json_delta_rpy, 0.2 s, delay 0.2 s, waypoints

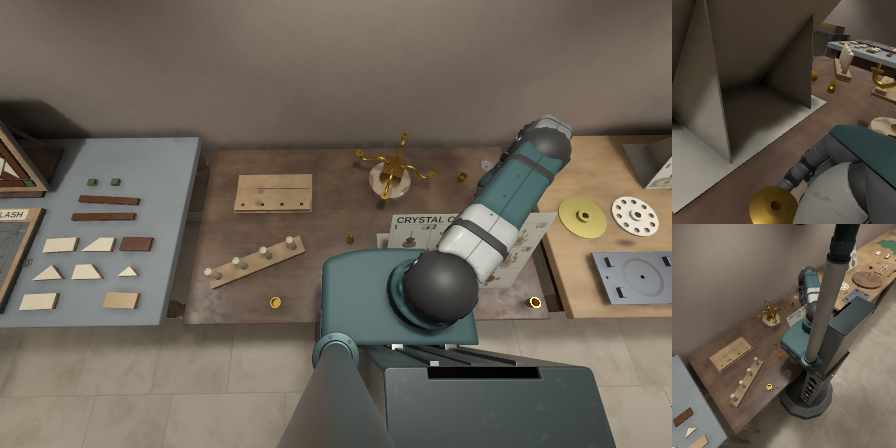R 393 -344 59, -45 -13 -88, -28 96 0, 22, tips 14 20 124, 15 71 125, 6 43 69. Base. Head 0 69. Camera -4 173 873, 36 0 -93, 0 -100 0

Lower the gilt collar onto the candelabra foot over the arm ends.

{"arm": {"position": {"x": 0.0, "y": 0.0, "z": 2.0}, "rotation": {"roll": 0.1, "pitch": 0.5, "yaw": -0.2}, "grip": 0.09, "thumb": {"thumb_x": 2.0, "thumb_y": 19.0, "thumb_z": -4.6}, "index": {"index_x": 2.7, "index_y": -19.4, "index_z": -5.0}, "middle": {"middle_x": 0.0, "middle_y": 0.0, "middle_z": -4.3}}, "head": {"pan": -0.1, "tilt": -1.0}}
